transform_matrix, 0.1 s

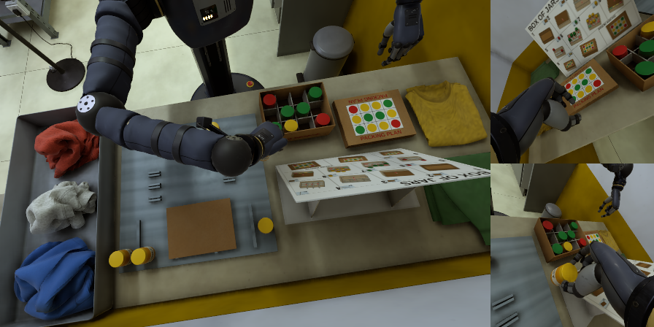R 549 -77 160, 0 3 -100, -34 94 3, 24, tips 15 19 124, 15 71 125, 6 45 63, -10 42 56, -22 42 51. L 473 378 152, 0 0 -100, -94 33 0, 13, tips 15 -27 124, 15 -66 125, 7 -44 74, -10 -40 66, -22 -39 59. Base. Camera 729 -193 733, -27 8 -96, 47 88 -6
right matrix: -0.940 -0.340 0.001 0.549 -0.340 0.940 0.029 -0.077 -0.011 0.027 -1.000 0.160; gripper: 0.024; thumb: 0.015 0.019 0.124; index: 0.015 0.071 0.125; middle: 0.006 0.045 0.063; ring: -0.010 0.042 0.056; little: -0.022 0.042 0.051
left matrix: -0.327 -0.945 -0.003 0.473 -0.945 0.327 0.001 0.378 0.000 0.003 -1.000 0.152; gripper: 0.013; thumb: 0.015 -0.027 0.124; index: 0.015 -0.066 0.125; middle: 0.007 -0.044 0.074; ring: -0.010 -0.040 0.066; little: -0.022 -0.039 0.059
base: 0.000 0.000 0.000

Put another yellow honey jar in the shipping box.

right matrix: -0.897 -0.442 -0.011 0.510 -0.442 0.897 0.023 -0.044 -0.001 0.026 -1.000 0.161; gripper: 0.008; thumb: 0.016 0.033 0.122; index: 0.017 0.057 0.122; middle: 0.006 0.044 0.063
left matrix: -0.327 -0.945 -0.002 0.473 -0.945 0.327 0.001 0.378 0.000 0.002 -1.000 0.153; ring: -0.010 -0.041 0.065
